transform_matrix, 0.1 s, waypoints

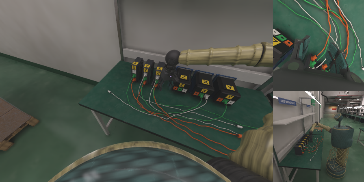R 619 -291 168, 2 -1 -100, 0 100 -1, 60. Base. Head -8 47. Camera 129 -12 681, 68 -9 -73, -14 -99 0
matrix: -1.000 0.000 0.018 0.619 0.000 1.000 -0.011 -0.291 -0.018 -0.011 -1.000 0.168; gripper: 0.060
base: 0.000 0.000 0.000
head: -0.138 0.818

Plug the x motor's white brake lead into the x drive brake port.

matrix: -0.987 -0.159 0.024 0.655 -0.159 0.987 0.001 -0.204 -0.024 -0.003 -1.000 0.167
base: 0.000 0.000 0.001
head: -0.133 0.814
